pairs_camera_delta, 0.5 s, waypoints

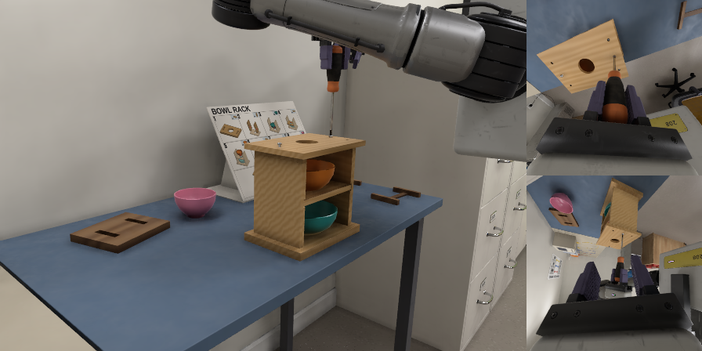R 226 -323 1167, -32 86 -41, 95 27 -17, 50. L 160 -252 953, -1 97 24, 96 -6 28, 29. Base. Camera 368, 1 -97 -24

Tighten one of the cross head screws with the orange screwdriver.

R: position x=+0 y=+0 z=+0 rotation rx=+0.0 ry=-0.1 rz=+0.1 | L: position x=-1 y=-6 z=-2 rotation rx=+0.7 ry=-27.9 rz=-6.8 grip=-29 | base forward=+0 left=+0 turn_left=+0.0
